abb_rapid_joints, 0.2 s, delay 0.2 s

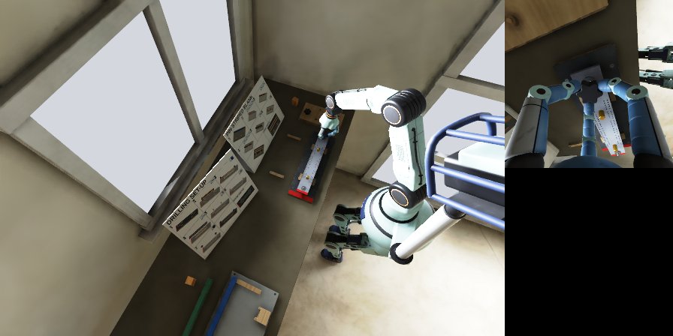R joints 33 20 107 7 46 -169, 374 -250 85, -1 1 -100, -66 75 2, 32, tips 0 -23 146, 21 13 146, -21 12 145. Torso joints 249. Base. Camera 343 646 1238, 23 -42 -88, -90 -43 -3
MoveAbsJ [33.1,20.4,107.1,7.4,46.0,-169.5], vmax, fine, tool0;
g_MoveTo 31.9;
Set_thumb [0.0,-23.0,145.9];
Set_index [21.2,12.5,145.6];
Set_middle [-20.8,12.3,145.5];
Set_torso [248.8];
Set_base [0.0,0.0,0.0];

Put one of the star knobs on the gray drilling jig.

MoveAbsJ [33.1,20.8,107.4,7.4,45.3,-169.6], vmax, fine, tool0;
g_MoveTo 16.9;
Set_thumb [0.0,-10.6,141.0];
Set_index [6.1,2.8,138.6];
Set_middle [-6.0,3.3,138.5];
Set_base [0.0,0.1,0.0];
